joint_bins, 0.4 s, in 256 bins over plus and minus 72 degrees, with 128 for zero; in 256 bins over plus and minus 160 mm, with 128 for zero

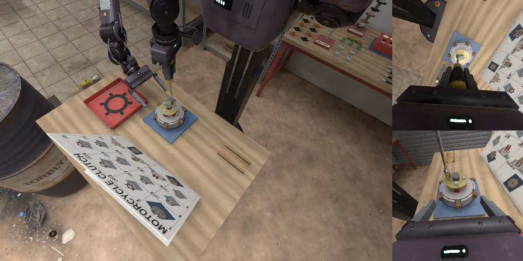R joints 76 73 -127 107 -14 34 -148, 341 -178 937, 0 84 -54, 100 0 0, 110. L joints 132 -8 -115 112 -45 28 -37, 316 -89 1111, 0 -1 -100, 93 36 0, 29. Torso joints 861. Base. Camera 611 255 1539, -38 -28 -88, -65 76 4

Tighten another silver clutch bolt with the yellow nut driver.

128 128 128 128 128 128 128 254 116 131 137 126 111 123 206 1 128 128 128 128
